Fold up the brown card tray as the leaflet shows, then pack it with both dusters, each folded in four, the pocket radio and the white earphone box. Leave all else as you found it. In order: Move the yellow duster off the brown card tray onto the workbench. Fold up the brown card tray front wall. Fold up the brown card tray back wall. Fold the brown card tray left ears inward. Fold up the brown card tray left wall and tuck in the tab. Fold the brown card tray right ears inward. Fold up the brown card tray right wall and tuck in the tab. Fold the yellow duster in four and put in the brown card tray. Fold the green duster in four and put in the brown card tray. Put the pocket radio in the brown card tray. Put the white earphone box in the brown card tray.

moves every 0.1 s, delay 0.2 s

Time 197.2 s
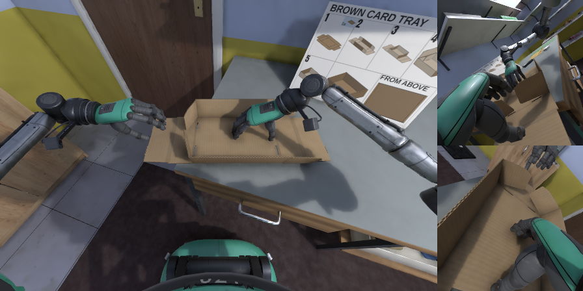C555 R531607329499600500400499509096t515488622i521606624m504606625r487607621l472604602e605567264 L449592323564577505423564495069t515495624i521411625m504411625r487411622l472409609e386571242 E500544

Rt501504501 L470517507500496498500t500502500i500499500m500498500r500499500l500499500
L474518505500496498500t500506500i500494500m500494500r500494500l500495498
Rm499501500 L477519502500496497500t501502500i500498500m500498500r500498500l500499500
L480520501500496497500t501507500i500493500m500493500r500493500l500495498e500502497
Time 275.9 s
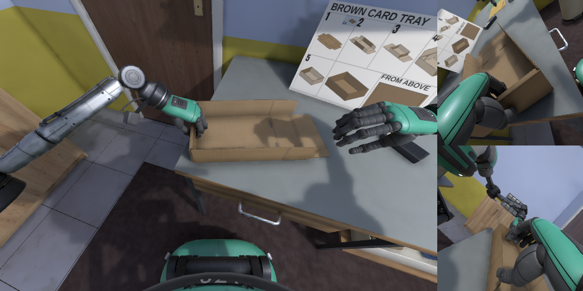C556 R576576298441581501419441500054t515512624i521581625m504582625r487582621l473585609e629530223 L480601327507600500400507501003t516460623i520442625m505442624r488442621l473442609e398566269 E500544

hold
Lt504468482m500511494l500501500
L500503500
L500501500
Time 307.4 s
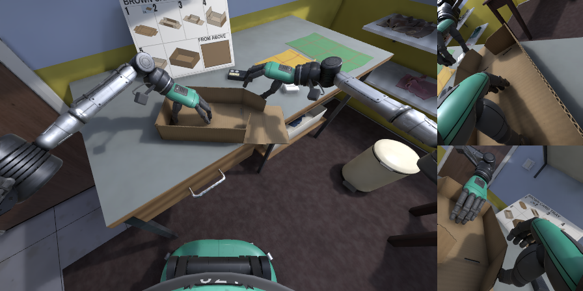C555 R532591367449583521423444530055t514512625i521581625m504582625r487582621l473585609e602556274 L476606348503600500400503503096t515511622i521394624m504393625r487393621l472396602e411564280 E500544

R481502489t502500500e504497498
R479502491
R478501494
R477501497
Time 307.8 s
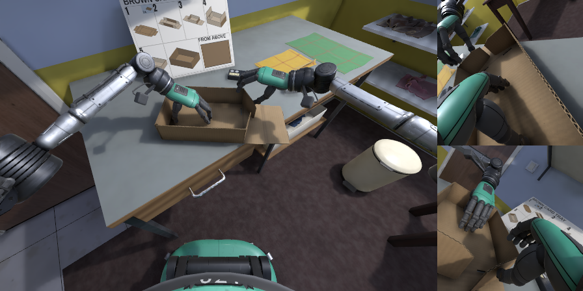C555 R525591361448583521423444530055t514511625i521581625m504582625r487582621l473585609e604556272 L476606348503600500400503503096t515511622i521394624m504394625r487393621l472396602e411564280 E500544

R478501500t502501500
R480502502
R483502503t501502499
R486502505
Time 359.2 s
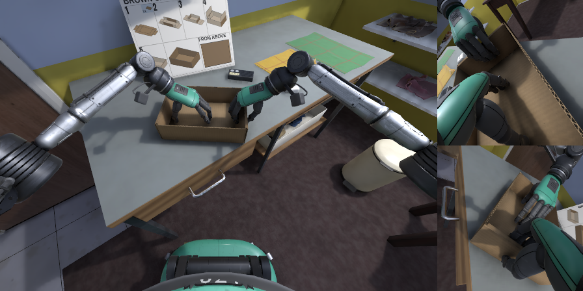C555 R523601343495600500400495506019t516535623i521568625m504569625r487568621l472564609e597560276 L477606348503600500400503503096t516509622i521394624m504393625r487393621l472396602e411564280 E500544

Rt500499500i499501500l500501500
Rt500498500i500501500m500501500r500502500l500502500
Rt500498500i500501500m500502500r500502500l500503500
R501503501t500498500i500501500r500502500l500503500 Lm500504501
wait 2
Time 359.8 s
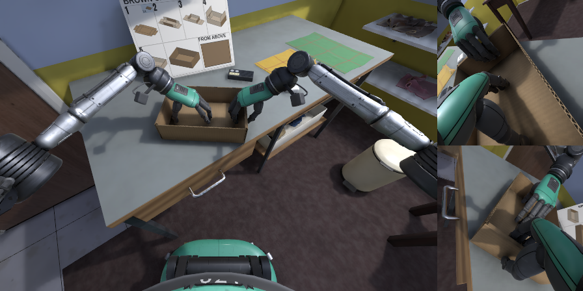C555 R524601343495600500400495506024t515532623i520571626m503572625r487571621l472567609e597560276 L476606348503600500400503503096t516510622i521394624m504394625r487393621l472396602e411564280 E500544

Lt500498500
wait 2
R499505501
R499508501
R498509501m500499499
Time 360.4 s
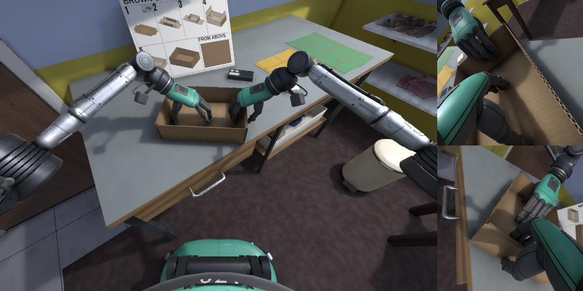C555 R524601343495600500400495506025t515532623i520572626m503572625r487571621l472568609e597560276 L476606348503600500400503503096t516510622i521394624m504394625r487393621l472396602e411564280 E500544

R499509501t500493502i501496500m501496500r500499500l500503500
R499508501m501496500
R499508500i501495500m501496500l500503500
Ri500496499m500496499 Lm501504501
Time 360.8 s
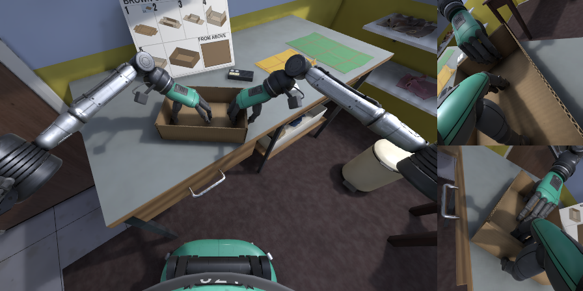C555 R523604343495600500400495506028t515529624i521571626m504571625r487571621l472570609e596562276 L476606348503600500400503503096t516510622i521394624m504394625r487393621l472396602e411564280 E500544

Ri500496499
R501503501i500496499
Rt500503499m500498499r500495500l500494500
R502503501t500510498i499494499m500497499r500494500
Rt501517496i499490498m500496499
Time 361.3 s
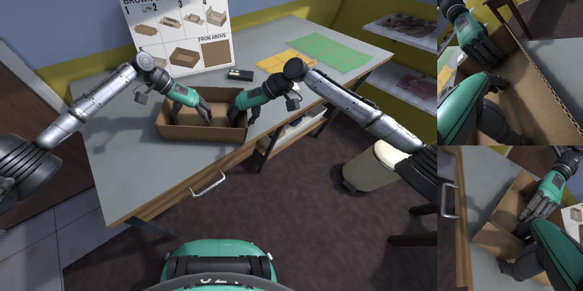C555 R522605343495600500400495506030t515525624i521570625m504570625r487570621l472572609e596562276 L477606348503600500400503503096t516509622i521394624m504393625r487393621l472396602e411564280 E500544

Rt502520494i499487497m500494499r501497499
Rt502516495i500488497r501496499
Rt501514496l500499500
Rt502522492i499484496m500492498
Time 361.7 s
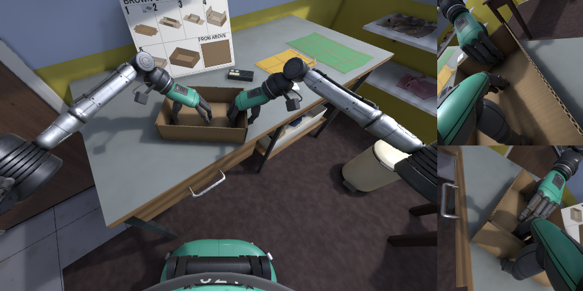C555 R522605343495600500400495506023t515531623i521569625m504569625r487568622l472566609e596562276 L477606348503600500400503503096t516509622i521394624m504393625r487393621l472396602e411564280 E500544

Rt503526490i499482495m500490497r500495499
R503503501t504531486i499479493m500489496r500494498
Rt504532485i499479493
R503502501t504533485i499477493m501488496r501494498l500498500 Lt499498501
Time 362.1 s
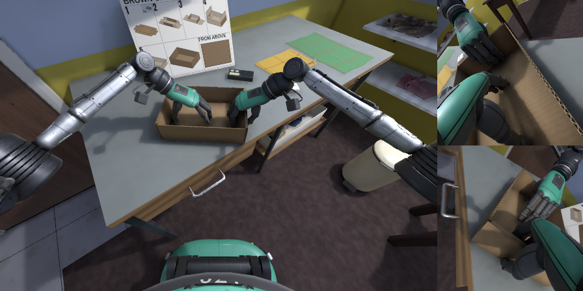C555 R523605343495600500400495506021t515532623i521568625m504568625r487568622l472565609e596562276 L477606348503600500400503503096t516510622i521394624m504393625r487393621l472396602e411564280 E500544

hold
R501501501i500480493m501490497
R501501501t504531485i500480493m500490497r500497500l500498500
Lt499498500
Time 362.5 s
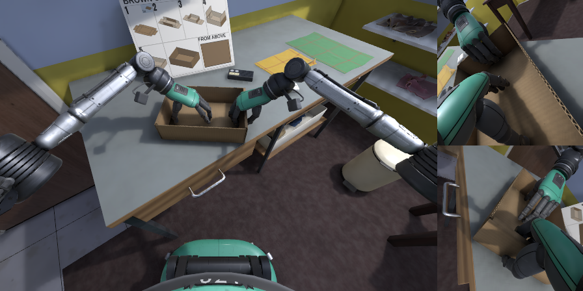C556 R523605343495600500400495506010t515537622i521562624m505563623r488563620l472563609e596562276 L476606348503600500400503503096t516510622i521394624m504394625r487393621l472396602e411564280 E500544

Rr500497500l500497500 Lm500503501
Rt503528486i499484494m500493498l500497500
hold
Ri498483493r500498500l500498500 Lm500502501
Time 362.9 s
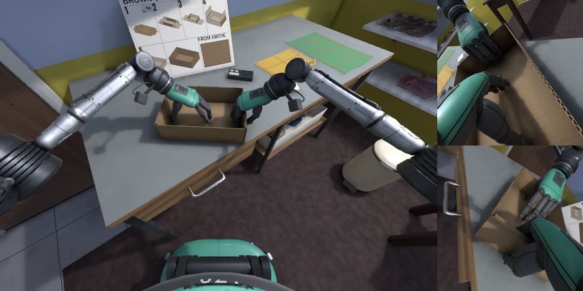C556 R524606343495600500400495506004t516541622i522559624m504560623r488561620l472561609e596562276 L476606348503600500400503503096t516510622i521394624m504394625r487393621l472396602e411564280 E500544

hold
Rm501492497r500497499l501497499
R498500501
hold
hold
Lm500502501
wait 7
Lm500501500
hold
hold
hold
hold
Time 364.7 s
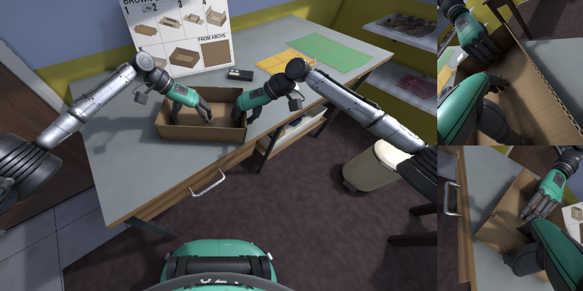C556 R524605343495600500400495506003t515540622i520558624m505559624r488560620l472559609e596562276 L476606348503600500400503503096t516510622i521394624m504394625r487393621l472396602e411564280 E500544

hold
hold
Lm500501501
hold
hold
hold
hold
Lm501501501
Rm500494497r500497499l500498500
hold
hold
hold
hold
Lm500500501
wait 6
Rt503527486m500494498r501496499l501498499
hold
hold
hold
R499502501
R499503501 Lm499500500
R499505501 Lm500500499
R499506501
R500507501
R500509501 Lm501500501
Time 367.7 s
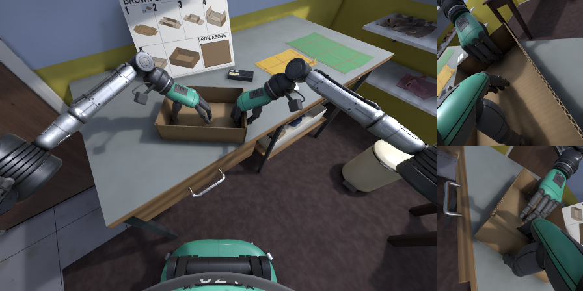C555 R524606343495600501400495505003t515540622i520558624m504559624r488559620l472559609e596562276 L476606348502600500400502503096t515509622i521394624m504394625r487393621l472396602e411564280 E500544

R500510501t503527487i501484494r500495498l501497499 Lt501499500
R500511501
hold
Ri498486495
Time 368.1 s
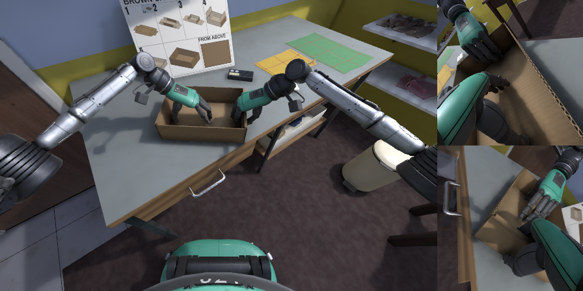C555 R524606343495600501400495505003t515540622i522558624m504559624r488559620l472559609e596562276 L476606348502600501400502503096t515509622i521394624m504393625r487393621l472396602e411564281 E500544

Lt501499501
hold
hold
hold
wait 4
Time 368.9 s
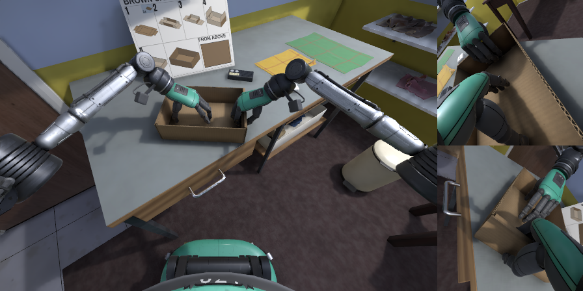C555 R524606343495600501400495505003t516540622i522558625m504559624r488559620l472559609e596562276 L476606348503600501400503503096t515509622i521394624m504394626r487393621l472396602e411564281 E500544

hold
Lt502499500
hold
Lm502500501
hold
hold
hold
Rt502526487i498486494r501495498l502497499
Lm501500500
hold
Ri499485494l501498499
hold
Lt502499500
hold
hold
Lm501501500
Rt502526488r500495497l501499500
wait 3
Lm501501501
hold
Lt503499500
hold
hold
Rr501496498l500498499
Lt503499501
hold
L500507500m501502501
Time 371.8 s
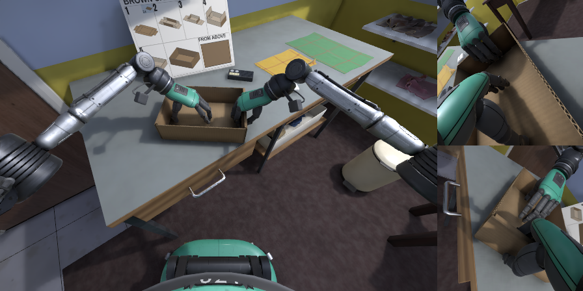C555 R524606343495600501400495505003t515540622i521558624m504559624r488559619l472559608e596562276 L476606348503600501400503503096t516509622i521394624m504394625r487393621l472396602e411564281 E500544

L499505500t503494502i500503501m501505501r500503500l500502501
R500510501 L499502500t503496502i500501501m501504501r500501500l500501501
R500509501 L500498500t502495501i500503501m500506500r500503500l500502501
R500508501 L500495501m500505500
L501491501t499499501i500502500m499502499r500503500
R500507501 L502490502500500499500t497501501i500501500m500501500r500503500l500501500
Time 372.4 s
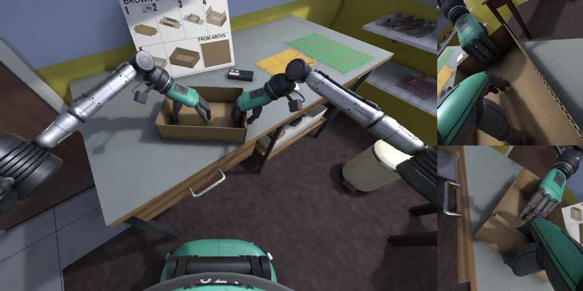C555 R524606343495600501400495505003t515540622i521558625m504559624r488559619l473559608e596562276 L476605348502600500400502503092t518505624i521398625m505398626r488396621l472398604e411564281 E500544

L503490502t497499501i500499500m500502500r500503500l499502501
L503491503500500498500t498498500i500499499m500503500r500504500
L503491503t499497500i501501499m500505500r500506500l499501501
L503491503499500498500t500497500i500504499
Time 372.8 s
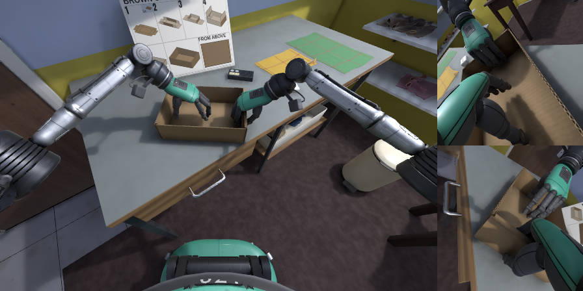C556 R524606343495600500400495505003t515540622i521558625m504559624r488559619l473559608e596562276 L477600348503600500400503503088t515505625i521402627m504401626r488399621l473403606e411562281 E500544

L504490502t500497501i500495499m500501500
L504491503500500498500t500484501i500501500m500503500
L504491503t500498500i500498499m500505500r500505500l500502501
L503491503500500498500t500502499i500507499r500506500e500493503
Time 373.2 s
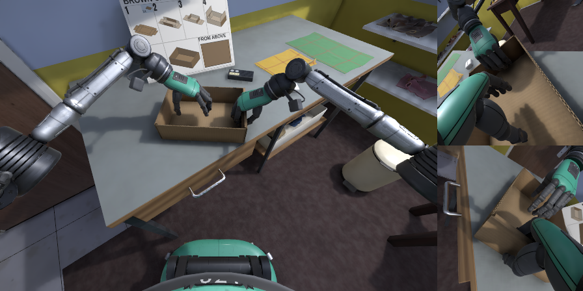C555 R524606343495600500400495505003t515540622i521558625m504559624r488559619l473559608e596562276 L479596349506600500400506503083t515501625i521402626m504405625r488405621l472404607e412561282 E500544

L504491503t500505499m500505500r500506500l500504502
L506493504500499498500t500501499m500505500r500505500l500504502
L508495505t500496499i500505499m500505500r500506500l500504501
L510496507500500498500t500492500i500504500m500505500l500504501
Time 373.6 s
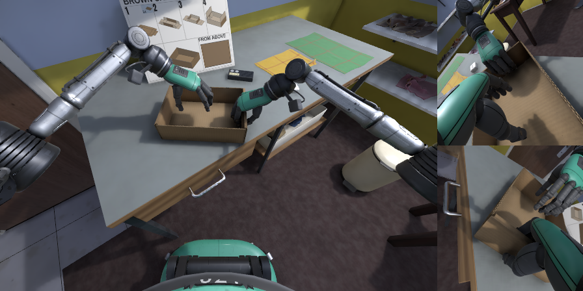C555 R524606343495600500400495505003t515540622i521558625m504559624r488559619l473559608e596562276 L481591350508600500400508503074t515498625i521409626m504410625r488411621l472407608e412559284 E500544

L511497508t500495500i500506500m500505500r500505500l500504500
L512498508499500498500t500496500i500504500m500505500
L512497507500500498500t500497500i500506500m500505500r500505500l499502499
Rt502525488r500496498l499499500 L512497507500500498500t500497500m500504500l499503498
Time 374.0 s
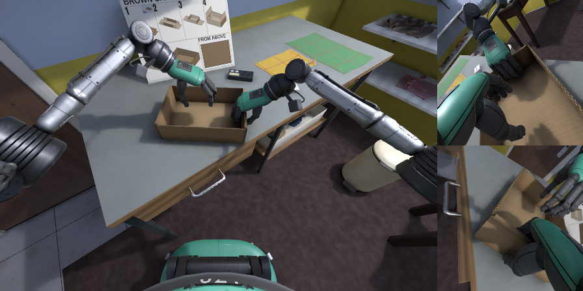C555 R524606343495600500400495505003t515540622i521558625m504559624r488559619l473559608e596562276 L485589353510599500401510503062t515492625i521414626m504417625r488417621l473416611e417558286 E500544

L512498508500500498500t500494500i500504500m499505500r500505500l499505498
L512498508500500498500t500496500i500505500m499505500r500504500l500501499
Rl500498500 L513498508500500498500t500494500i500505500m500505500r500505500l500505500
L512498508500500498500i500505500m500504500r500504500
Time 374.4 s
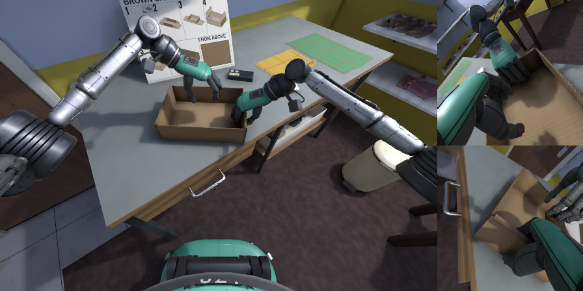C555 R524606343495600500400495505003t515540622i521558625m504559624r488559619l472559609e596562276 L490587355513599499401513503052t515487625i521419626m504422625r488422621l473421609e421557289 E500544

L512498508t500494500i500506500m500505500r500504500l500505500
Rl501497499 L512497508500500498500i500506500m500504500r500504500l500504500
L513497508500500498500t500495500i501506500m500505500r500504500l500505500
L512498508500500498500t500495500i501506500m500504500r500504500l500505500
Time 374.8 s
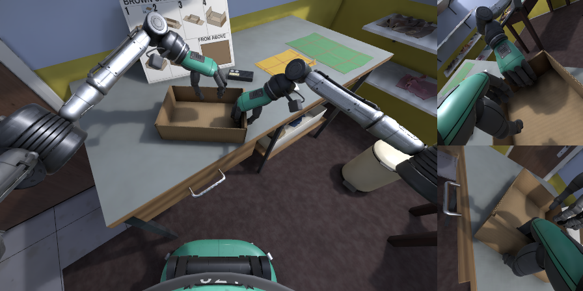C555 R524606343495600500400495505003t515540622i521558625m504559624r488559619l472559609e596562276 L495585358516599499401516503040t515482625i520426626m504428625r488427621l473425609e427556291 E500544

L512498508500500498500t500495500i500506500m500505500r500504500l500505500
L512498508t500495500i500505500m500504500r500504500l500504500
L514498508500500498500t500495500i500506500m500506500r500504500l500505500
L515499507t500495500m500504500r500504500l500504500
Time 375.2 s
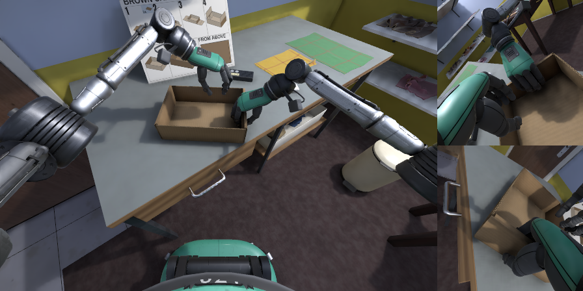C555 R524606343495600500400495505003t515540622i521558625m504559624r488559619l472559609e596562276 L501584361519598499402519503028t515476625i521434626m504434626r488432621l473431609e432554293 E500544

L516500507t500494500i500506500m500505500r500504500l500505500
L518501506t500494500r500504500l500504500
L520502506t500494500i500505500m500505500r500504500l500505500
L521503505t500494500r500504500l500504500
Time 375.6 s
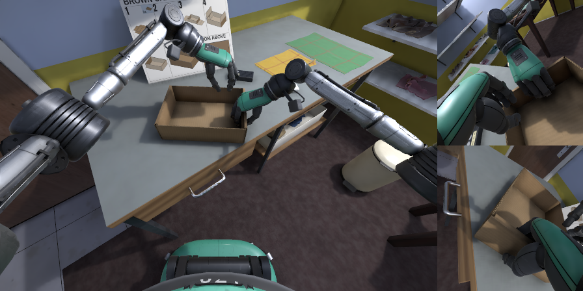C555 R524606343495600500400495505003t515540622i521558625m504559624r488559619l472559609e596562276 L507583364520598499402520503016t515470625i521440626m504439626r488437621l473436609e439551295 E500544

L521503505501500499500t499494500i500505500m500506500r500504500l500505500
L519505505t499494500i500507500m500506500r500504500l500505500
L517505504t500494500m500506500r500504500l500505500
L513505503t501494498i499505498m500502499r500506500l500504500
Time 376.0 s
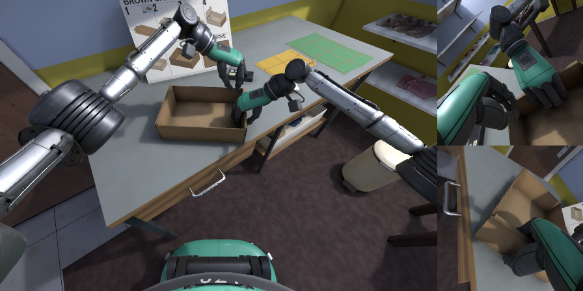C555 R524606343495600500400495505003t515540622i521558625m504559624r488559619l472559609e596562276 L515583365521598499402521503003t515463625i521445626m504445626r488442621l473442609e448548296 E500544

L510506502t502484494i499509496m500505497r500505500
L506505502t503475489i498514494m501507497
L504504501t502480492i499512496m501506498
Lt502490496i500508497m500502499
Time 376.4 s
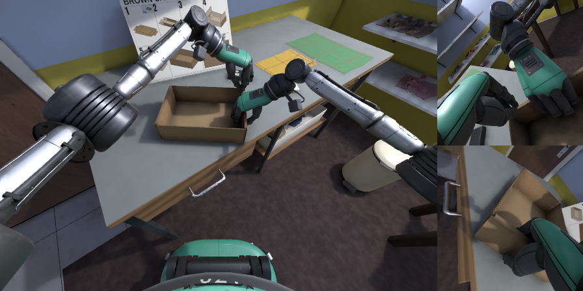C555 R524606343495600500400495505003t515540622i521558625m504559624r488559619l472559609e596562276 L521585366521598500402521503000t515457624i521449625m504450624r488448621l473447609e453547296 E500544

Lt501500500i502503499m499500500
Lt501501500
Lt501499499
hold
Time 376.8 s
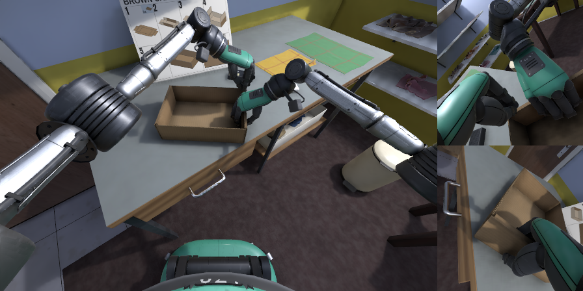C555 R524606343495600500400495505003t515540622i521558625m504559624r488559619l472559609e596562276 L521585366521598500402521503000t514458624i521450625m504451625r488449621l473447609e453547296 E500544

Lm501500500
L500503502t501495499
hold
L500503502
Lt501496498i501499500
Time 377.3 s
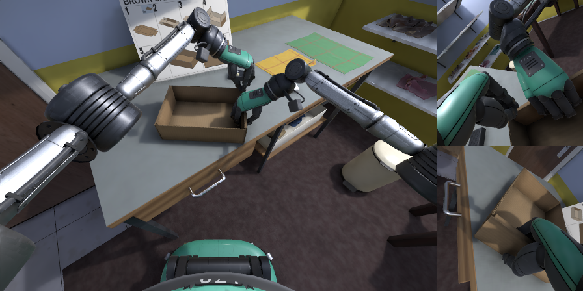C555 R524606343495600500400495505003t515540622i521558625m504559624r488559619l472559609e596562276 L521585366521598500402521503000t514460624i521451625m504450625r488449621l473447609e453547296 E500544

Lt501497498
Li501498500
Lt500496499i500499500
L501503500
L502506500
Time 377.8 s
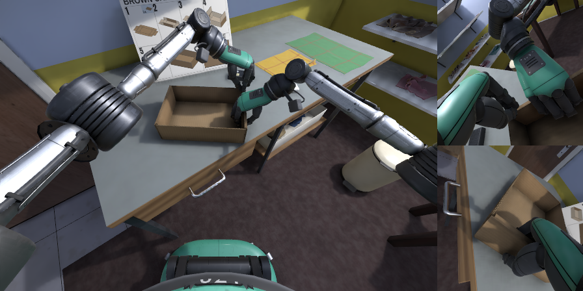C555 R524606343495600500400495505003t515540622i521558625m504559624r488559619l472559609e596562276 L521585366521598500402521503000t514460624i522451625m504450625r488449621l473447609e454546296 E500544

L502507500e499497501
L502507500i500498500e499496501
L500506501e499498501
L500507501499500500500e501501500
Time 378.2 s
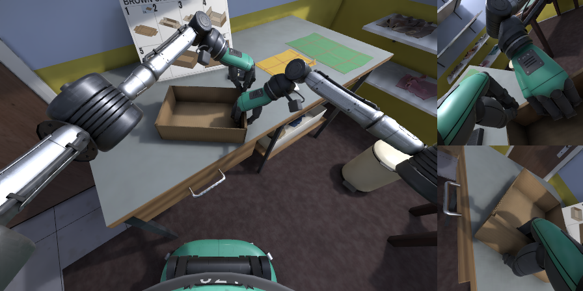C555 R524606343495600500400495505003t515540622i521558625m504559624r488559619l472559609e596562276 L522587366521598500402521503000t513460624i522451625m504450625r488449621l473447609e453546296 E500544

L500507501e501501500
L500507501
L499508501
L499510501
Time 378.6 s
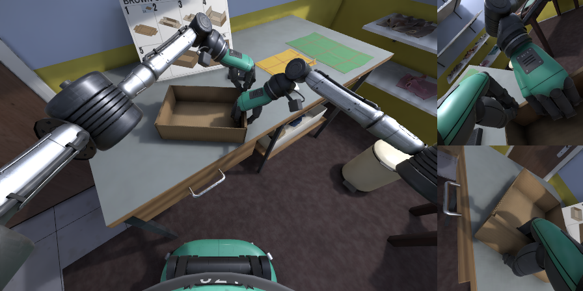C555 R524606343495600500400495505003t515540622i521558625m504559624r488559619l472559609e596562276 L522588366521598500402521503000t513460624i521451625m504451624r488449621l473447609e454546296 E500544

L499511501
L499513501
Lt501493497i500501499m500501501r500504500l500504500e499500500
Li500502499
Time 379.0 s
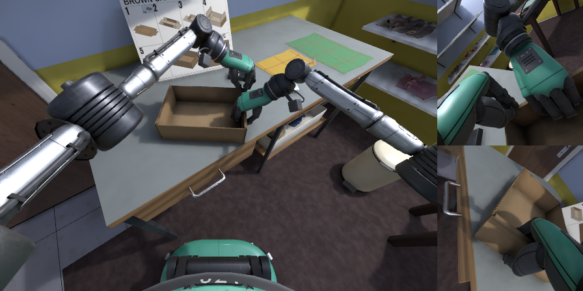C555 R524606343495600501400495505003t515540622i521558625m504559624r488559619l472559609e596562276 L523588366521598500402521503000t513460624i521451625m504451623r488449621l473447609e454546296 E500544

Lt502492497r500504500
Lt502491498r500498500l500498500
Lt502489497
Rt501517493i500488495m499496498r500498499 Lt502488497i499502499m500500501
Rt501513495i500491496m499498499 Lt502487496i499503499m500501501
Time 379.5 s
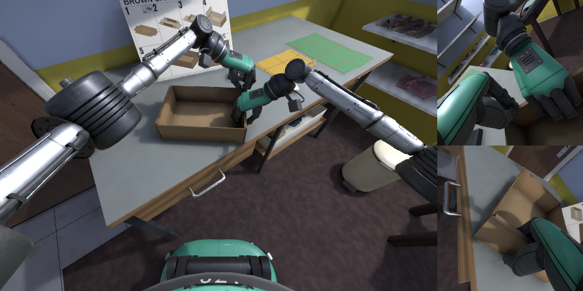C555 R524606343495600501400495505003t515540622i520558625m504559624r488559619l472559609e596562276 L523588366521598500402521503000t514460624i522452625m504452623r488451621l473449609e453546296 E500544

Rt501510497i500493498m499499500r500499499 Lt503486496i499504498
Rt501508497i500495498m500500501l501498500 Lt503485495i499505497
Rt501507498r500501500l501499500 Lt503484494m500502500
Rt500506498i500496499 Lt503487496i499504498m500501500
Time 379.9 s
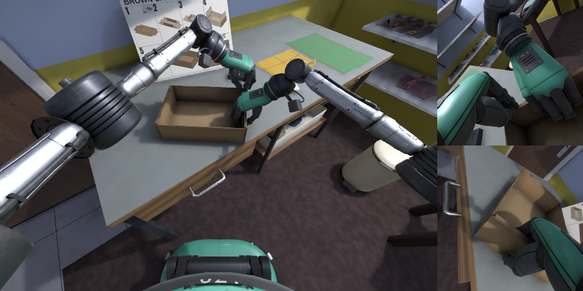C555 R524606343495600501400495505005t515539623i521559625m503559625r488559619l472559609e596562276 L523588366521598500402521503000t513459624i521452625m504451623r488449622l473448609e453546296 E500544

Rt500505498i500497499m500499499r500502501 Lt503485495i500505498m500502500
Rt500506498i500496499m500498499r500503502l500499500 Lt504482494i499507497m500503500
Rt500506499
Rm500499500 Lt503486495i499505498m500502501
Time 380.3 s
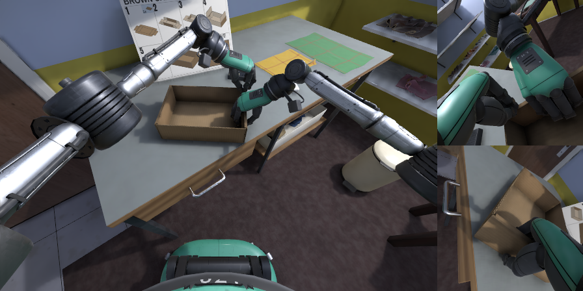C555 R524606343495600501400495506005t515539623i522559625m503560625r488562621l473559609e596562276 L523588366521598500402521503000t513458624i521452625m504451623r488449622l473448609e453546296 E500544

Lt504484493i500507497m500503500
L498510501t504483493
Rm501498499 L498505501
L498501502t504485495i499505498
Ri499496499 L498496502t504486495
Rl499499500 L498492501t503488496i499504498m501502499
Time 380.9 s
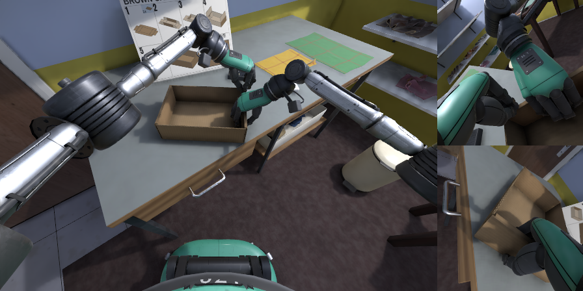C555 R524606343495600501400495506005t515538624i522559625m504559625r488563621l473559609e596562276 L522588366521598500402521503000t513458624i521452625m504451624r488449622l473448609e453545296 E500544

L498490500t503491497i499502499m500501499
L499493500t503489496i500503498m500502499
Lt504484494i499506497m500503498
Lt504481493i499507497m501504499
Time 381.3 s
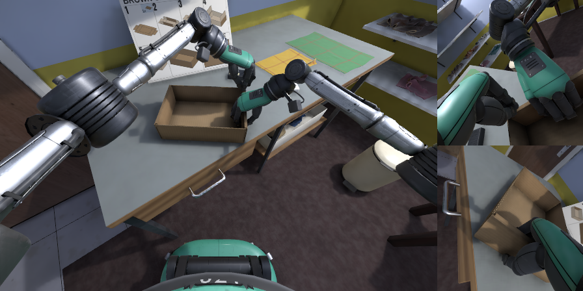C556 R524606343495600500400495506006t515538624i521559625m504559625r488563621l472559609e596562275 L521584366521598499402521503000t513458624i521452625m504450625r488449622l473448609e452544296 E500544

L500502500t504486495i499505498m501503499
Lt504482493i499507497m501504498
Lt503489496i501503499m500502499
Lt502494498i501501500m499501500
Lt502499499i501498500m499500500
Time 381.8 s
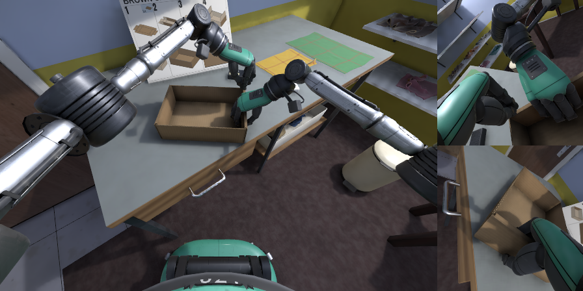C556 R524606343495600500400495506006t515538624i521559625m504559625r488563621l472559609e596562275 L521584366521598499402521503000t512457624i520452625m504450625r488449622l473448609e452544296 E500544

Rl501498500 Lt501500499i501497500m500499500
hold
Lt501497499i500499500m500501500
Lt501495499i500499500
hold
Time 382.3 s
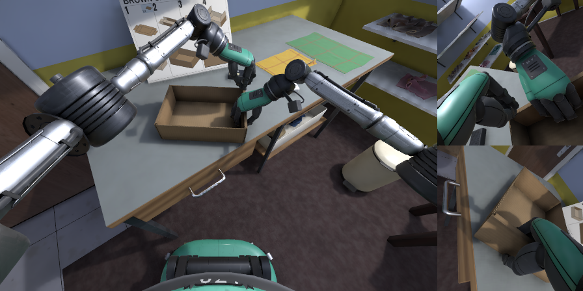C556 R524606343495600500400495506006t515538624i521559625m504559625r488563621l473559610e596562275 L521584366521598499402521503000t513459624i522452625m503450625r488449622l473448609e452544296 E500544

L496501499t501496499
L491500498t501498499i501498500
L484498496500500501500i501497500m501501499
L478497494500500502500
L472497492500500502500t501496499i500498500
L468497491t501495499e464504496
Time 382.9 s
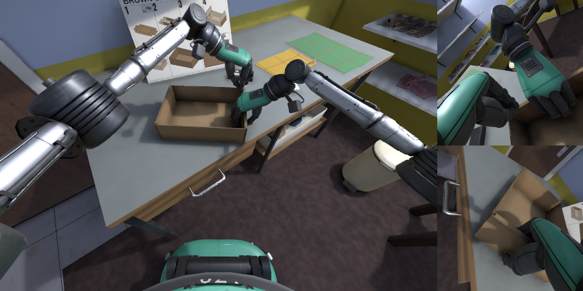C556 R524606343495600500400495506006t515538624i521559625m504559625r488563621l473559610e596562275 L517582364520598500402520503000t513459624i522452625m504450625r488449622l473448609e443547296 E500544

L464497491500500501500
L461499491t501496499
L459501491499500501500t501497499
L457501492
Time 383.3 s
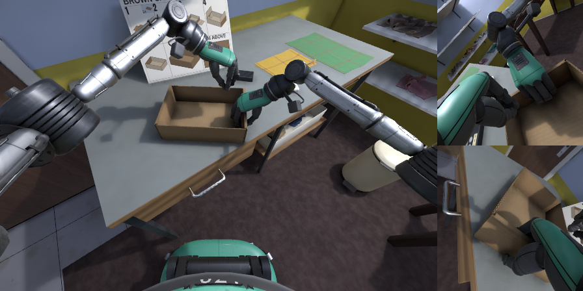C555 R524607343495600500400495506006t515538624i521559625m504559625r488563621l473559610e596562276 L503581361518598500402518503000t513459624i522452625m504450625r488449622l473448609e428549293 E500544

L456502492
L455502491e468501486
L456503491e470500485
L457503492e473500485
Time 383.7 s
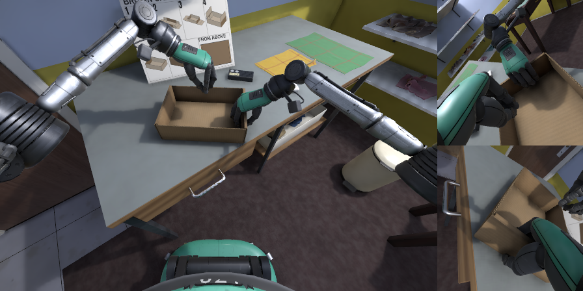C555 R524607343495600500400495506006t515538624i521559625m504559625r488563621l473559610e596562276 L485581357517599500402517503000t513459624i522452625m504450625r488449622l473448609e414551288 E500544

L460504493e477500486
L463505493
L470505495
L476507496
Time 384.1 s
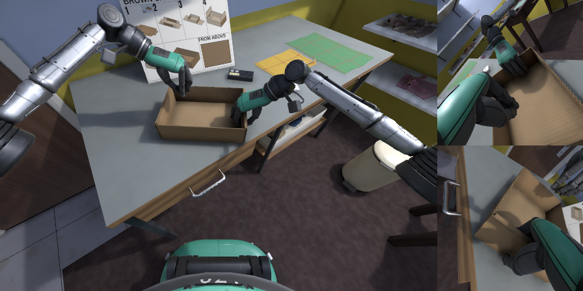C556 R524606343495600500400495506006t515538624i521559625m504559625r488563621l473559610e596562276 L468581354517599500402517503000t513459624i522452625m504450625r488449622l473448609e404551282 E500544

L482508498
L487507499
L492506499
L495504499
